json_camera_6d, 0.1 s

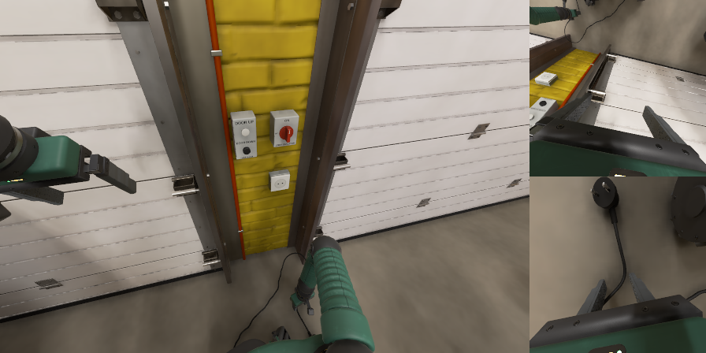R 180 665 1017, 0 76 65, -90 28 -34, 50. L -311 27 357, -12 35 93, -97 15 -18, 110. Base. Head -29 40. Camera 1194, 0 -76 -65
{"right": {"position": [0.180, 0.665, 1.017], "rotation": [0.441, 0.581, -0.684, -0.897, 0.285, -0.337], "gripper": 0.050}, "left": {"position": [-0.311, 0.027, 0.357], "rotation": [0.203, 0.925, -0.321, -0.972, 0.150, -0.181], "gripper": 0.110}, "base": [0.000, 0.000, 0.000], "head": [-0.499, 0.701]}

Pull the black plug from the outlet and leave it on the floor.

{"right": {"position": [0.180, 0.665, 1.017], "rotation": [0.442, 0.582, -0.683, -0.897, 0.286, -0.337], "gripper": 0.050}, "left": {"position": [-0.311, 0.027, 0.357], "rotation": [0.203, 0.925, -0.321, -0.972, 0.150, -0.181], "gripper": 0.110}, "base": [0.000, 0.000, 0.001], "head": [-0.499, 0.701]}
